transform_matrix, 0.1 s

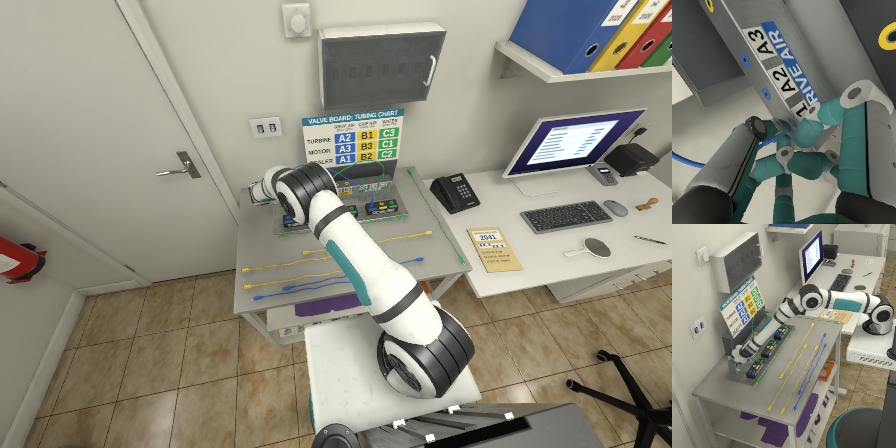R 798 231 945, 66 -33 -68, 20 94 -26, 15, tips 0 -5 145, 26 -8 108, 16 21 108, -9 11 146, 20 7 93. Base. Camera 14 174 1732, 58 -12 -81, -20 -98 0
matrix: -0.726 0.205 0.657 0.798 -0.029 0.945 -0.326 0.231 -0.687 -0.256 -0.680 0.945; gripper: 0.015; thumb: 0.000 -0.005 0.145; index: 0.026 -0.008 0.108; middle: 0.016 0.021 0.108; ring: -0.009 0.011 0.146; little: 0.020 0.007 0.093
base: 0.000 0.000 0.000

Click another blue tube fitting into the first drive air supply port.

matrix: -0.724 0.085 0.684 0.798 -0.117 0.963 -0.244 0.228 -0.680 -0.257 -0.687 0.940; gripper: 0.011; thumb: 0.000 0.012 0.132; index: 0.026 -0.008 0.109; middle: 0.016 0.022 0.108; ring: 0.000 -0.001 0.137; little: 0.020 0.007 0.094
